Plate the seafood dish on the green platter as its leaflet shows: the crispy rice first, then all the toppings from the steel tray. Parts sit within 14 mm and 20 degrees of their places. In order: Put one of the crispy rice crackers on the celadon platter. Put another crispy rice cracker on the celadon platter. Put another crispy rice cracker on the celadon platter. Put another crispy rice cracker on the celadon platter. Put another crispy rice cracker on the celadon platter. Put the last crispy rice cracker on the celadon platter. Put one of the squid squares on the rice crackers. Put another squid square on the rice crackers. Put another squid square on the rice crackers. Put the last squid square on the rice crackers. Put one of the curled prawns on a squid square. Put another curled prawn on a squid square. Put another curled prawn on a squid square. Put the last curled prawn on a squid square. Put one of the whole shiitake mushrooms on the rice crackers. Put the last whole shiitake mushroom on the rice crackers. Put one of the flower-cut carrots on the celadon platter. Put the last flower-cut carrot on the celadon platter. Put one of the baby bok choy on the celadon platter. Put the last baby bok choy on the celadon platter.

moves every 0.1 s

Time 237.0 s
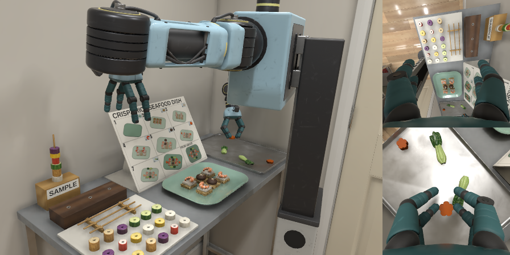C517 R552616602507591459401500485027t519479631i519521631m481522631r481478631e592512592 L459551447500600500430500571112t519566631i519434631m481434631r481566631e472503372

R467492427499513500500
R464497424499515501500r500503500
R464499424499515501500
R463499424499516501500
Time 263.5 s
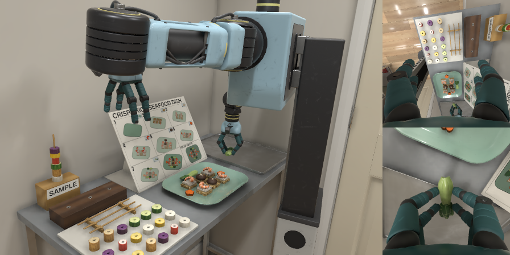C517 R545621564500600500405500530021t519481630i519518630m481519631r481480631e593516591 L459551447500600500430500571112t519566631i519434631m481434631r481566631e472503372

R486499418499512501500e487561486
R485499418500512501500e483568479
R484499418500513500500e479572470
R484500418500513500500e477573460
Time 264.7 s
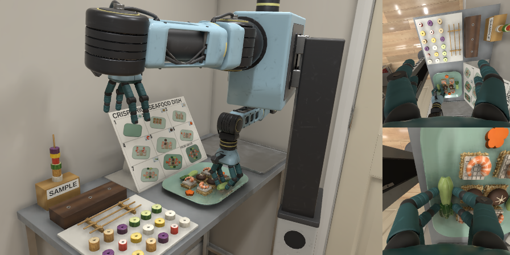C517 R534627500500600500421500561021t519481630i519518631m481519631r481480631e580564561 L459551447500600500430500571112t519566631i519434631m481434631r481566631e472503372

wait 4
R501500501
hold
hold
hold
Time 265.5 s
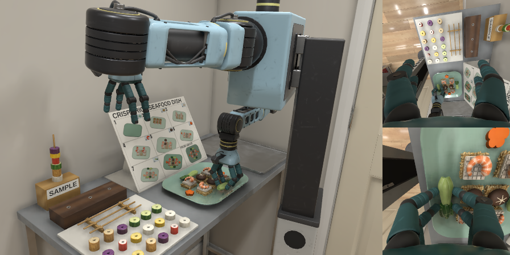C517 R534627501500600499421500561021t519481630i519518631m481519631r481480631e580564562 L459551447500600500430500571112t519566631i519434631m481434631r481566631e472503372

R501506501501501500500
R500511501t500502499i500495498m500495498r500506498
R500512500t500501500i500498500m500498500r500502500
R500509500t500499500i500501500m500501500r500499500
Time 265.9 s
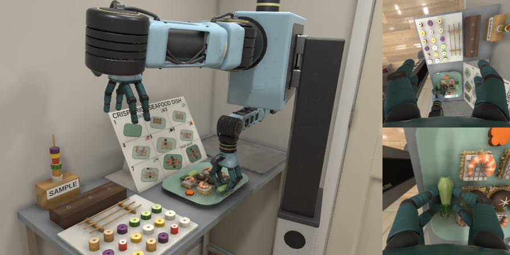C517 R534630501500600500421500562022t519480630i519518631m481520631r481480631e580564561 L459551447500600500430500571112t519566631i519434631m481434631r481566631e472503372

R500505500t500499500i500501500m500501500r500499500
hold
hold
hold
Rr500498500
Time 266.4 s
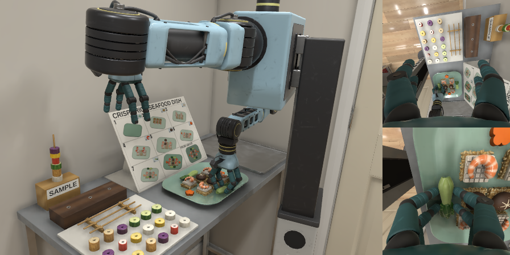C517 R534631501500600500421500562024t519480630i519520631m481522631r481480630e580565561 L459551447500600500430500571112t519566631i519434631m481434631r481566631e472503372

hold
R502501500r500497501
Rt500499500
Ri500499499r500497501
R502500500m500498499r500496501
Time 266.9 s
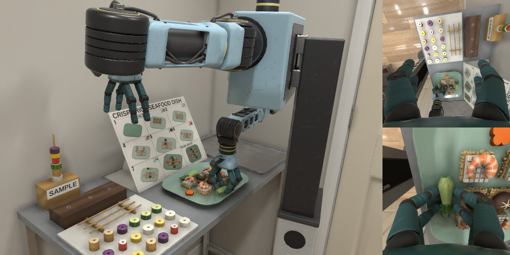C517 R534631501500600500421500562024t519480630i519520631m481522631r481480630e580565561 L459551447500600500430500571112t519566631i519434631m481434631r481566631e472503372

R502495500t500498500
R501489500t500498501r500496502
R500484501t500499501r500496502
R499482501t500493501i500508501m500508501r500494501
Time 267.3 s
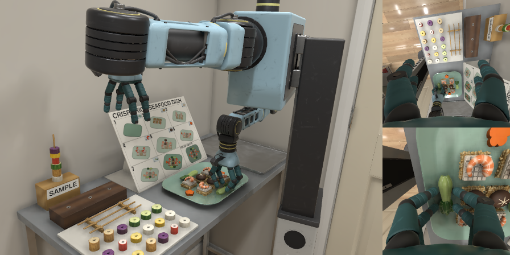C517 R534628501500600500421500562025t519478631i519519630m481520630r481476632e580564561 L459551447500600500430500571112t519566631i519434631m481434631r481566631e472503372

R498482502t500482500i500521501m500520501r500483500e495499504
R497482502t500471500i500532501m500531501r500473499
R495482502t500476500m500526500r500476499
R494482503r500485499
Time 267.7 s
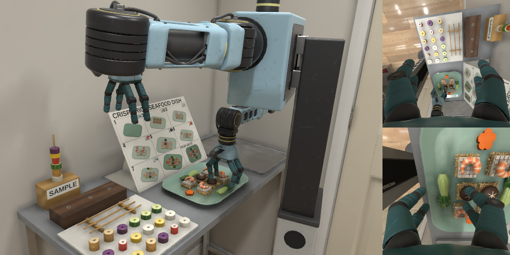C517 R533623501500600500421500562071t519455632i519542632m481542632r481457632e579564562 L459551447500600500430500571112t519566631i519434631m481434631r481566631e472503372

R494483503i500507499
R493484503499500501500
R493484503
R492483503
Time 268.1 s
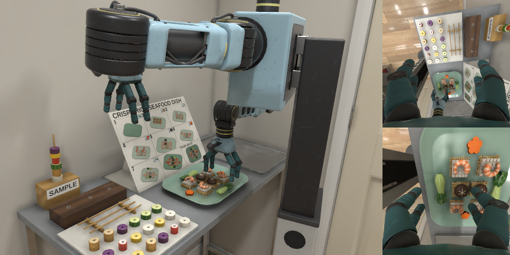C517 R530616502499600499421500562090t519447631i519553631m481553631r481447631e577564563 L459551447500600500430500571112t519566631i519434631m481434631r481566631e472503372

R492483504
R492484504499500500500
R492484504
R491484503499500501500
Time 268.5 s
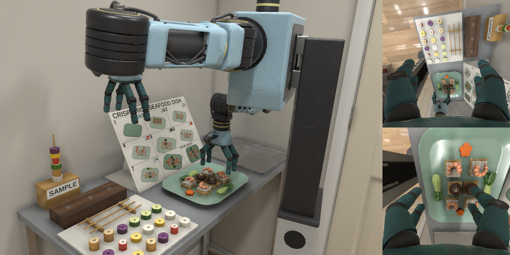C517 R527611503499600498421500562090t519447631i519553631m481553631r481447631e575564563 L459551447500600500430500571112t519566631i519434631m481434631r481566631e472503372

R492484503
R491484503
R492484504500500501500
R492484504
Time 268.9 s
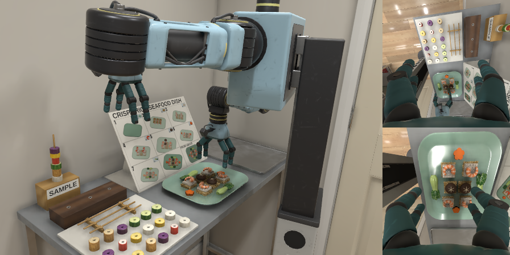C517 R524605504498600498421500562090t519447631i519553631m481553631r481447631e573564563 L459551447500600500430500571112t519566631i519434631m481434631r481566631e472503372

R492484504
R493485503499500500500
hold
R498495501
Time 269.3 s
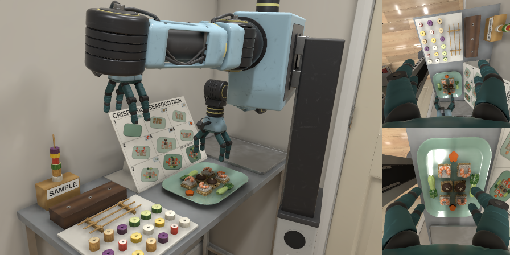C517 R521601505498600497421500562090t519447631i519553631m481553631r481447631e570564563 L459551447500600500430500571112t519566631i519434631m481434631r481566631e472503372

Re497498502
hold
hold
hold
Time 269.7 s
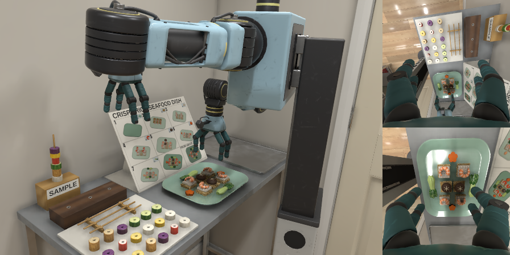C517 R520600506498600497421500562090t519447631i519553631m481553631r481447631e570564564 L459551447500600500430500571112t519566631i519434631m481434631r481566631e472503372

hold
hold
hold
hold
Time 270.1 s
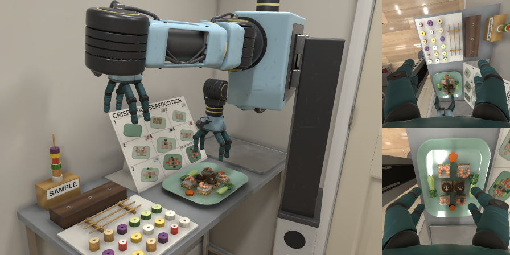C517 R520600506498600497421500562090t519447631i519553631m481553631r481447631e570564564 L459551447500600500430500571112t519566631i519434631m481434631r481566631e472503372

hold
hold
hold
hold
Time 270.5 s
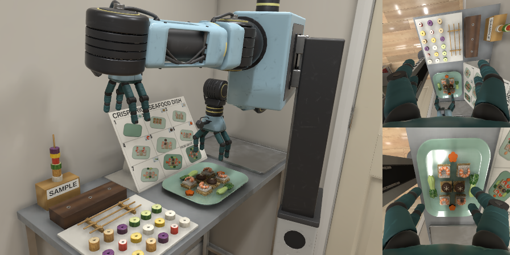C517 R520600506498600497421500562090t519447631i519553631m481553631r481447631e570564564 L459551447500600500430500571112t519566631i519434631m481434631r481566631e472503372

done
